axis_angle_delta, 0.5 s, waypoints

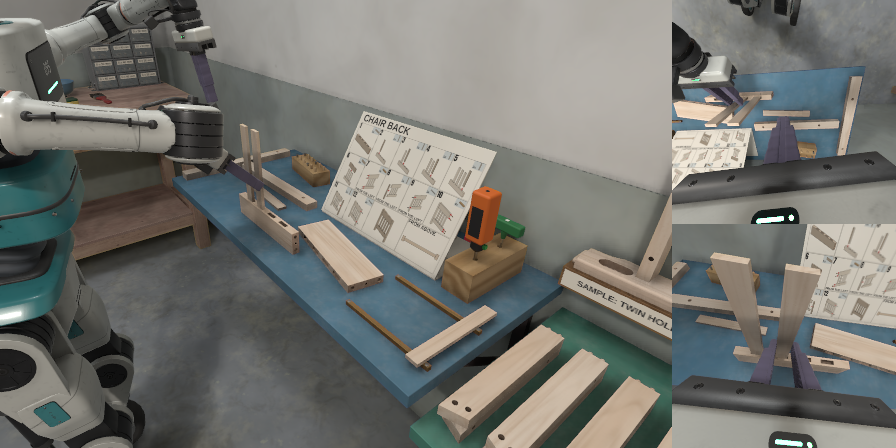R 501 87 132, 69 18 -70, 25 -97 0, 27. L 442 258 312, 16 -3 -99, -33 94 -9, 0. Base. Camera 316 -904 563, 33 81 -49, 93 -38 1

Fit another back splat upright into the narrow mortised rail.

right position: 0.0 -0.1 -0.6; rotation: -0.35 0.93 -0.12 0.9; gripper: 4.1
left position: 0.2 0.1 -0.1; rotation: -0.33 0.94 0.05 0.2; gripper: 0.1
base: 0.0 0.0 0.0
